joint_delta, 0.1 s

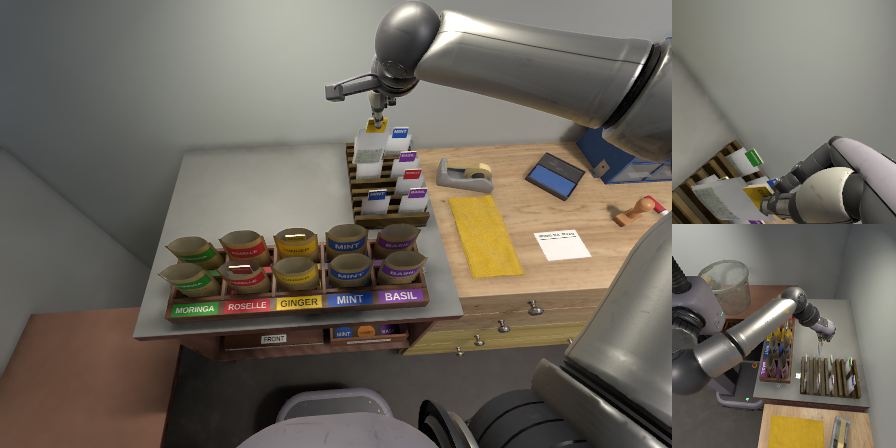R joints 127 41 64 101 -97 -68 60, 553 -109 249, 0 -8 -100, 100 -1 0, 0, tips 12 34 106, 14 45 106, 5 37 55, -8 34 49. Torso joints 794. Base. Head -4 57. Camera 121 -7 594, 54 -4 -84, -7 -100 0

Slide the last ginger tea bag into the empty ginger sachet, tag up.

R534502524633512466658501t501512496i502488495m500500499r500501499 T499 B500500500
